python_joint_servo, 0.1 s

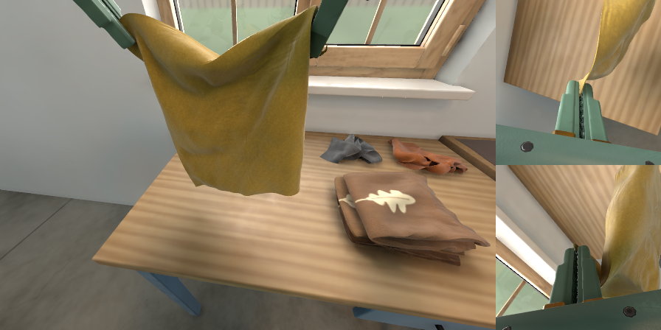R joints 154 20 -77 97 141 -120 50, 523 -31 1123, 57 13 -81, -79 35 -50, 2. L joints 154 50 -80 95 -107 123 -78, 531 222 1128, 38 -30 -88, -92 -4 -38, 2. Torso joints 101. Base. Head 9 40. Camera 272 13 1137, 76 11 -65, 15 -99 0
right.servo_j([2.693, 0.356, -1.340, 1.689, 2.459, -2.099, 0.876])
right.gripper.move(0.002)
left.servo_j([2.688, 0.879, -1.393, 1.660, -1.859, 2.146, -1.367])
left.gripper.move(0.002)
torso.move(0.101)
base.move(0.000, 0.000, 0.000)
head.move(0.150, 0.701)

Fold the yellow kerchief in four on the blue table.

right.servo_j([2.685, 0.351, -1.332, 1.693, 2.449, -2.121, 0.824])
right.gripper.move(0.000)
left.servo_j([2.690, 0.876, -1.397, 1.655, -1.864, 2.145, -1.373])
left.gripper.move(0.000)
